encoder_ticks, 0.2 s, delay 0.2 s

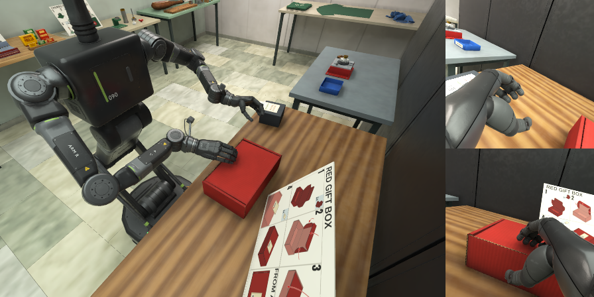R joints 46 14 -89 101 -29 -63 111, 448 135 82, 46 52 -72, 84 -1 54, 60, tips 15 10 124, 21 84 125, 4 84 125, -13 87 121, -27 87 109. L joints -14 61 -14 123 -28 -50 147, 457 368 133, 81 -31 -50, -48 -84 -26, 43, tips 14 -18 125, 21 -75 125, 4 -76 125, -13 -75 121, -28 -78 109. Torso joints 325. Base. Camera 754 -370 712, -39 59 -71, 84 54 -1
2574,2202,1040,3198,1721,1328,3308,60,15,10,124,21,84,125,4,84,125,-13,87,121,-27,87,109,1890,2744,1886,3447,1725,1478,3715,43,14,-18,125,21,-75,125,4,-76,125,-13,-75,121,-28,-78,109,325,0,0,2048

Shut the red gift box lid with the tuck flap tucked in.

2573,2202,1041,3197,1728,1331,3309,60,15,10,124,21,84,125,4,84,125,-12,78,121,-28,87,109,1533,2716,2159,3368,1250,1609,3796,42,15,-18,125,21,-76,125,4,-75,125,-13,-75,121,-28,-77,109,324,0,0,2048
